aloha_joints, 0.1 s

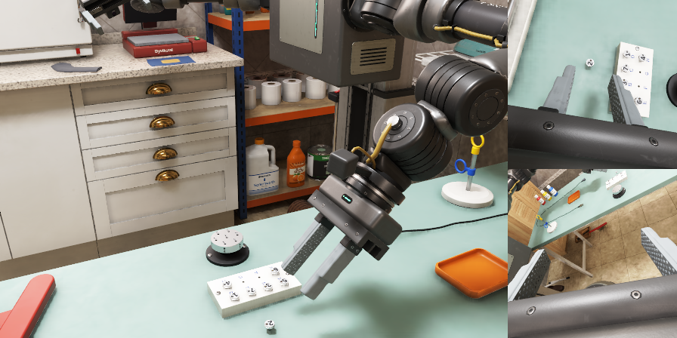R joints 86 35 -62 88 -62 44 -96, 539 -68 1108, -23 90 -37, 93 9 -37, 110. L joints 117 100 -125 104 -39 -8 -91, 472 630 868, 69 -1 -72, -1 -100 0, 41. Torso joints 653. Camera 712 1038 1224, -36 -84 -41, -91 40 -1
[2.046, 1.746, -2.180, 1.823, -0.682, -0.141, -1.582, 0.37, 1.505, 0.603, -1.075, 1.535, -1.081, 0.764, -1.678, 1.00, 0.653]

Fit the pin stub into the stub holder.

[2.036, 1.731, -2.200, 1.806, -0.647, -0.137, -1.584, 0.37, 1.505, 0.603, -1.075, 1.535, -1.081, 0.765, -1.678, 1.00, 0.653]
